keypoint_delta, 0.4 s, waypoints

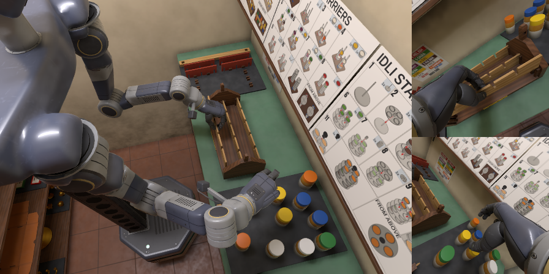R 118 701 252, 27 93 26, 67 -37 64, 71, tips 15 4 125, 23 90 126, 6 90 125, -10 40 66, -21 39 60. L -9 832 561, 3 99 -15, -99 1 -15, 1, tips 15 -38 124, 24 -54 125, 6 -54 125, -10 -43 56, -22 -42 51. Base. Camera 944, -5 85 52, 100 6 0

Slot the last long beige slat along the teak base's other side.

R500500500498502497504499503t500499500i500500500m500500500r499500500l500500500 L499505500505500500496500499t500486495i498506498m499508496r500500500l501501501 B500500500
